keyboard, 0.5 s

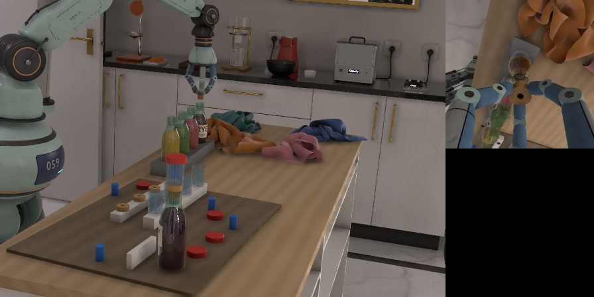R -52 383 2261, 0 100 -1, 91 0 -41, 24, tips 0 -19 146, 17 11 145, -18 10 146. Base. Camera 604, 2 25 97, 100 -6 0

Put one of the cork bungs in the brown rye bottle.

> f12 w1 k1 x15 thumb 0 1 0
